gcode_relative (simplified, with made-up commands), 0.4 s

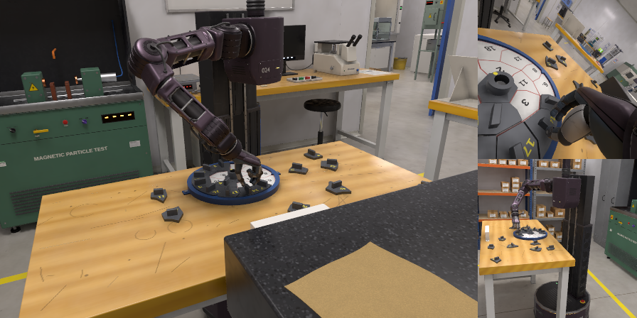R 299 -299 51, 1 2 -100, 32 95 3, 16, tips 13 25 104, 20 53 105, 6 54 105, -8 33 55, -18 32 49. Base. Camera 983 -960 497, -69 63 -36, 68 73 -3

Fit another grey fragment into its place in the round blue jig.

G91 G1 X60.8 Y13.4 Z16.7 A-0.8 B0.3 C14.1 S24.4
M100 (thumb) -0.1 -3.8 0.0
M100 (index) 0.1 5.7 0.0
M100 (middle) 0.0 4.0 0.0
M100 (little) -0.1 1.0 0.5
